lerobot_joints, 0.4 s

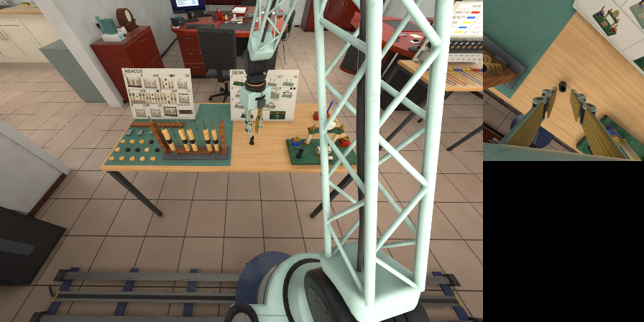R joints -13 35 109 -2 37 -17, 727 151 861, -2 -3 -100, 53 -85 1, 38. Torso joints 24. Base. Camera 55 211 1447, 62 1 -79, 1 -100 0
{"j1.pos": -12.8, "j2.pos": 35.4, "j3.pos": 109.0, "j4.pos": -2.0, "j5.pos": 37.3, "j6.pos": -17.4, "grip.pos": 22, "t1.pos": 23.8, "forward.pos": 0.0, "left.pos": 0.0, "turn_left.pos": 0.0}

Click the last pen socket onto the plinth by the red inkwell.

{"j1.pos": -12.6, "j2.pos": 35.0, "j3.pos": 110.0, "j4.pos": 0.0, "j5.pos": 35.0, "j6.pos": -18.4, "grip.pos": 22, "t1.pos": 23.8, "forward.pos": 0.0, "left.pos": -0.1, "turn_left.pos": 0.0}
